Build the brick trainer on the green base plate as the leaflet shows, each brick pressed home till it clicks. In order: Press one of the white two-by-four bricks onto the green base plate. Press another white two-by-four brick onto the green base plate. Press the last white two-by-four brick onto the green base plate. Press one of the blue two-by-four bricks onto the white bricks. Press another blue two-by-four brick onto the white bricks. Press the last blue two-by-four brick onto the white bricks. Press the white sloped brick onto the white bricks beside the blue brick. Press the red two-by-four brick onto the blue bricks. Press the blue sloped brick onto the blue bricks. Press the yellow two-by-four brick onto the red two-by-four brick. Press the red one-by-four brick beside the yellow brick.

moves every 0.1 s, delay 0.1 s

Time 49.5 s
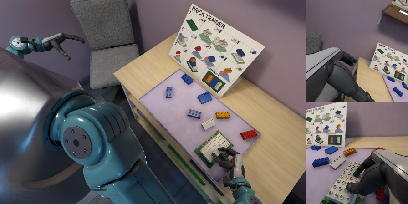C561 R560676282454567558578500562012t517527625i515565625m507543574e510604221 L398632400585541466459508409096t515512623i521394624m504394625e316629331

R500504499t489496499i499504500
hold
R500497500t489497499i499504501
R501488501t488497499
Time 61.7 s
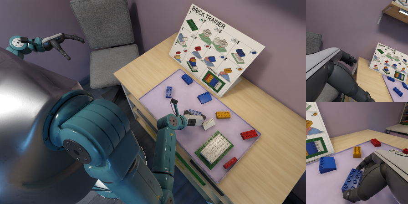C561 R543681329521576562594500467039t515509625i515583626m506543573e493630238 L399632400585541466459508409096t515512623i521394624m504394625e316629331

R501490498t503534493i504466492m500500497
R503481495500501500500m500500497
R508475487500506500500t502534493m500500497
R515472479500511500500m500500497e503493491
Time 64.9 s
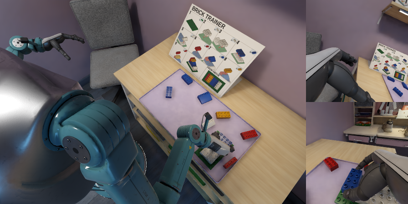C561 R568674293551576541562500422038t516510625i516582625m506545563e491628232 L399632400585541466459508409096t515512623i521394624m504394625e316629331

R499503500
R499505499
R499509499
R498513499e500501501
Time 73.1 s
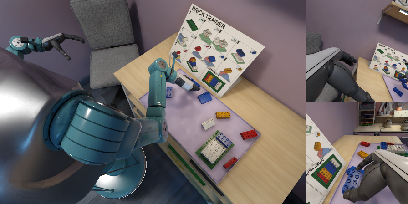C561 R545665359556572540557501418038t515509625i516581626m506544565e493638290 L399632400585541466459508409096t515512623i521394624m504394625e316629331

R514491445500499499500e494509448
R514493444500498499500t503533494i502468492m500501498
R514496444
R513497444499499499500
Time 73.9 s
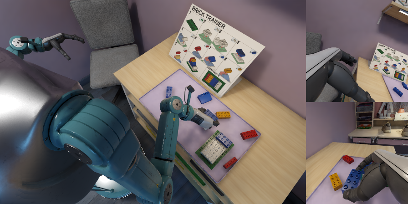C561 R556662315555572542561500421039t515509625i516581625m506545562e493635249 L399632400585541466459508409096t515512623i521394624m504394625e316629331

R512505447500498499500e493473450
R511508450e491472456
R509511460500499500500
R507512472
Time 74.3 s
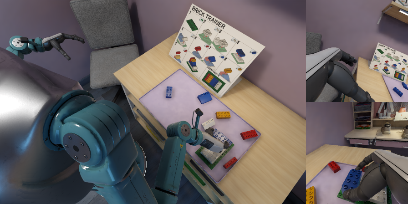C561 R561665293554571544563500422039t516509625i516581626m506545562e491624227 L399632400585541466459508409096t515512623i521394624m504394625e316629331

R503508486
R501503496
hold
hold
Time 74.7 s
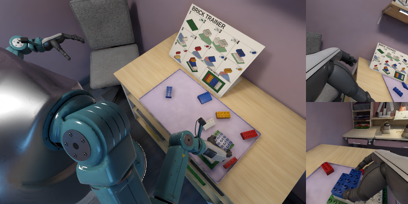C561 R562667288554572544563500423039t516509625i516581626m506545562e488620223 L399632400585541466459507409096t515512623i521394624m504394625e316628331

R500506501499499500500
R501512501
R502513501
R501510501
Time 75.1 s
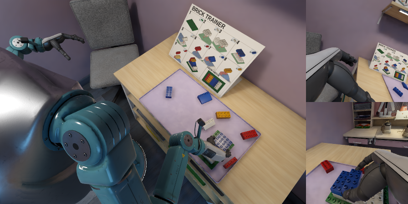C561 R562671288554572544564500423039t516509625i516581626m506545562e488621224 L399632400585541466459508409096t515512623i521394624m504394625e316628331

R500508501
R500506501e503500501
R501502501e504499500
R502501501
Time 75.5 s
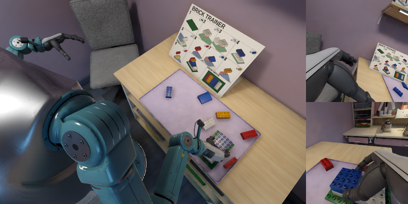C561 R563673289554572544564500423039t516509625i516581626m506545562e488622225 L399632400585541466459508409096t515512623i521394624m504394625e316628331

R500501502
R499501501
R498501500
R498501499
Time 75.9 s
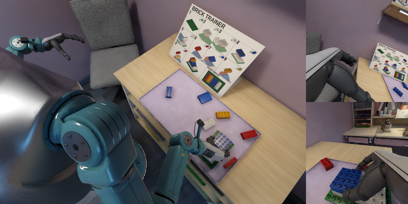C561 R563674289554572544564500423039t517509625i516581626m506545562e489622225 L399632400585541466459508409096t515512623i521394624m504394625e316629331

R499501498
R500501497
R501501498
R502501499
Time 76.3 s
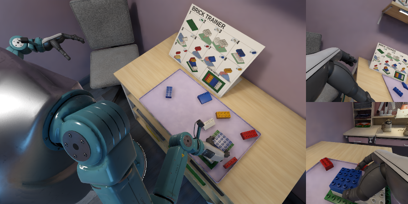C561 R562674289553572544564500423039t517509625i517581626m506545562e488622225 L398632400585541466459508409096t515512623i521394624m504394625e316629331

R501502499
R500504500
R499508499
R498512499
R498515499
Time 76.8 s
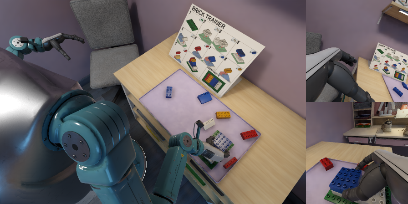C561 R562674288554571545564499423039t519509625i517581626m506545562e488623225 L398632400585541466459508409096t515512623i521394624m504394625e316628331

R498516499t499533494i501467492
R497515498
R496514497
R498513499
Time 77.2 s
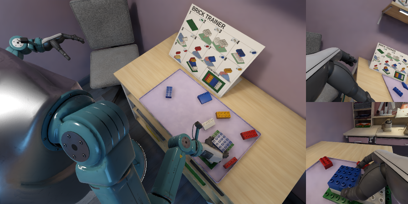C561 R562676288555571545564499423039t522509625i518581626m506545562e487623225 L398632400585541466459508409096t515512623i521394624m504394625e316628331

R500512501
R498513499
R496512497
R497512498e501501501
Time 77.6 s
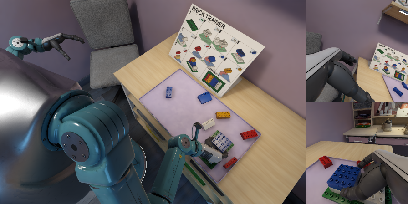C561 R562677288555570545564499424039t523509624i517581626m506545562e486624225 L398632400585541466459508409096t515512623i521394624m504394625e316629331

R499510500
R502503501
R504496502
R504496502
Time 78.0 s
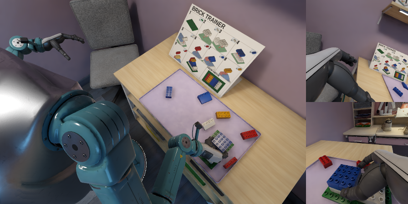C561 R562677288554571545564499423039t521509625i516581626m506545562e487623225 L398632400585541466459508409096t515512623i521394624m504394625e316629331

hold
hold
R500499500t501533494
Rt501525497i502476496
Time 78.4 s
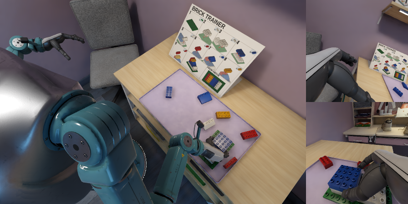C561 R563676289553572544564500423039t518509625i515581625m506545562e488623226 L399632400585541466459508409096t515512623i521394624m504394625e316629331

R500499500t500509500i501492500
R500498500t500499500i500501500
Rt500499500
Rt500499500i500501500
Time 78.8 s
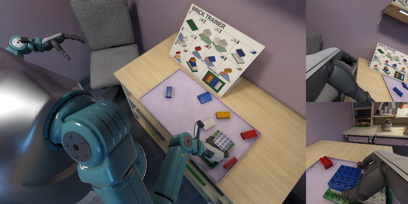C561 R563676289554572544564500423042t518507625i515583626m506545562e488623226 L399632400585541466459508409096t515512623i521394624m504394625e316629331

Rt500498500i500502500
R500499500t500496500i501505500m500500502
R498494503t498493500i500509500m500499506
R496488507500499500500t497495500m500498507
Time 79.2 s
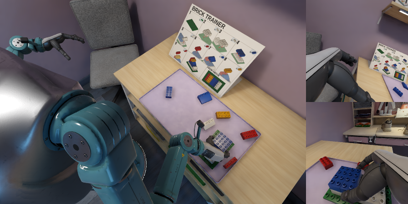C561 R563675289554572544564500423047t518504625i515587626m506545564e488623225 L399632400585541466459508409096t515512623i521394624m504394625e316629331

R494486512500494500500m500499507e506494496
R492488516500488500500m500500506e510489492
R491491518500484500500t499501500e510486490
R491493519500482500500e511485490
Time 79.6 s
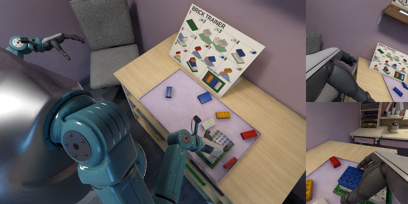C561 R559669296546572552575499433053t515500625i515593626m506543573e491619223 L399632400585541466459508409096t515512623i521394624m504394625e316629331

R492493519500481500500e513483490
R492494520500481500500m500500501e514483491
R491495520500481500500e515484493
R491497520500481500500e517484495
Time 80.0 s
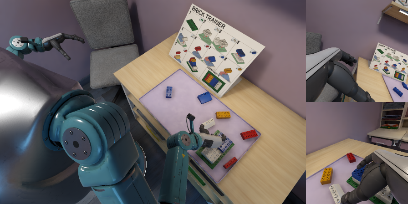C561 R555667304533572561589499454052t515501625i515593626m506543574e495614220 L399632400585541466459508409096t515512623i521394624m504394625e316628331

R492497520500481500500
R492497520500481500500
R491497520501481500500
R491498520501480500500
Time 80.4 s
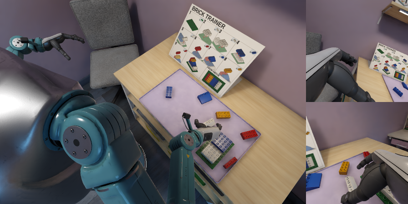C561 R551666313515572568598499480052t515501625i515593626m506543574e503608219 L399632400585541466459508409096t515512623i521394624m504394625e316629331

R492498521500480501500e525483505
R492498521500481501500e527483509
R491498521500481500500e525485511
R491499521500481500500
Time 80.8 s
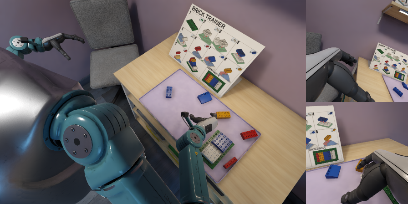C561 R546665321494572569600499509052t515501625i515593626m506543574e512602221 L399632400585541466459508409096t515512623i521394624m504394625e316629331

R491499522500481500500
R492499522500481500500
R491500522500481500500
R491500522500481500500
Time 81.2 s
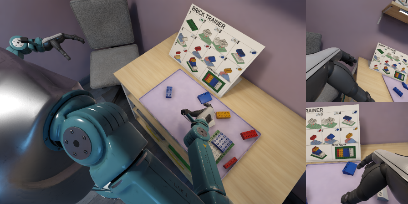C561 R541665331475572565593499536052t515501625i515593626m506543574e522597227 L399632400585541466459507409096t515512623i521394624m504394625e316629331

R491500522500481500500
R491500522500481500500
R491501522500481500500
R491501521500482500500
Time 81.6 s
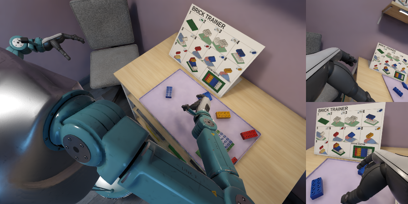C561 R537665340458572555579499561052t515501625i515593626m506543574e531593236 L399632400585541466459508409096t515512623i521394624m504394625e316629331

R492501520500483500500
R492501518500484500500
R493501518500485500500
R492502518499484500500
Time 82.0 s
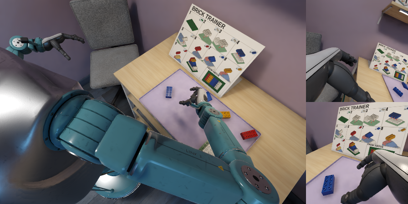C561 R532666349445572542560499580052t515501625i515593626m506543574e539590251 L399632400585541466459508409096t515512623i521394624m504394625e316629331

R491502520499483500500e507504529
R490503521500482500500e503511528
R489505521500481500500e501514529
R489505522500481500500e499515532
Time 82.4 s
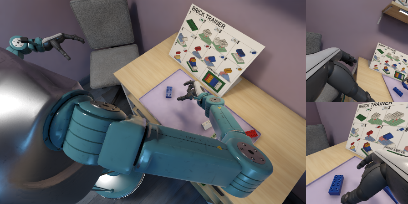C561 R528667356436572528540499592052t515501625i515593626m506543574e540592260 L399632400585541466459508409096t515512623i521394624m504394625e316629331

R489507520499483500500
R491508514500486500500
R494508508500490500500
R497504504500495500500
